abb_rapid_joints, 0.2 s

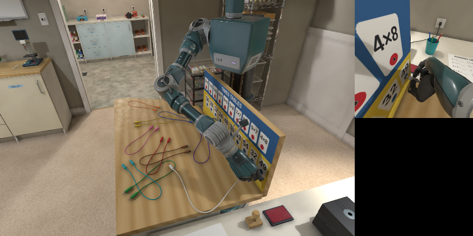R joints 57 -4 -95 75 -99 34 -163, 338 332 77, -50 25 -83, 44 90 0, 1, tips 18 35 107, 19 57 108, 7 45 63, -10 43 56, -22 41 51. Torso joints 766. Base. Camera 906 509 689, -58 -60 -55, -70 71 -4
MoveAbsJ [57.0,-3.6,-95.4,74.9,-98.8,34.2,-162.9], vmax, fine, tool0;
g_MoveTo 1.0;
Set_thumb [18.3,34.8,106.6];
Set_index [18.9,56.5,107.6];
Set_middle [6.5,45.1,63.2];
Set_ring [-10.0,43.1,56.2];
Set_little [-21.7,41.4,51.3];
Set_torso [766.1];
Set_base [0.0,0.0,0.0];

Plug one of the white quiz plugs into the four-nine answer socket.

MoveAbsJ [57.0,-3.7,-95.5,75.0,-98.9,34.1,-162.7], vmax, fine, tool0;
g_MoveTo 0.0;
Set_thumb [19.3,44.7,101.6];
Set_index [20.5,47.6,102.5];
Set_middle [6.6,44.4,62.8];
Set_ring [-10.2,43.3,55.9];
Set_little [-21.9,41.4,51.6];
Set_base [-0.1,0.2,0.0];
